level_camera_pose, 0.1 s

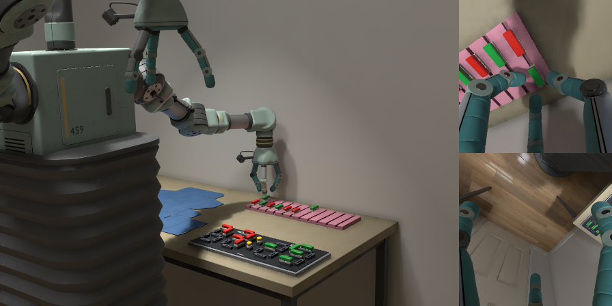R -119 83 1025, 0 100 0, 58 0 81, 142, tips 0 -82 147, 71 41 147, -71 41 147. L 107 534 1918, 0 100 0, -76 0 65, 30, tips 0 24 147, 20 -11 146, -20 -12 146. Base. Camera 590, -1 21 98, 100 3 0
R470521506500600500558500581142t500500500i500500500m500500500 L527634730500600500424500565030t500500500i500500500m500500500 B500500500

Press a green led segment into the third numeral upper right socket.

L527633730500600500424500565030
